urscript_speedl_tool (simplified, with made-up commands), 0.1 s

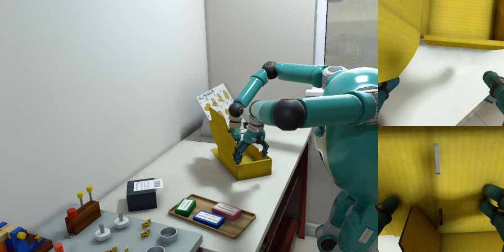R 175 674 1579, -10 99 -4, 26 -1 -97, 104, tips 0 -62 145, 12 61 146, -12 57 147. L 215 564 1288, -10 95 31, 96 1 29, 106, tips 0 62 146, 12 -61 146, -12 -61 146. Base. Camera 693, -2 30 95, 100 7 0

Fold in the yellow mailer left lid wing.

right: speedl(in_tool([0.002, 0.000, 0.005, 0.00, 0.00, 0.00]), a=5)
right: rq_move(47)
right: set_thumb([0.000, 0.000, 0.000])
right: set_index([0.000, -0.017, 0.013])
right: set_middle([0.000, 0.000, 0.000])
left: speedl(in_tool([0.041, 0.106, 0.005, 0.40, -0.08, 0.06]), a=5)
left: rq_move(42)
left: set_thumb([0.000, 0.000, 0.000])
left: set_index([0.000, 0.000, 0.000])
left: set_middle([0.000, 0.000, 0.000])
set_base([0.000, 0.000, 0.00])
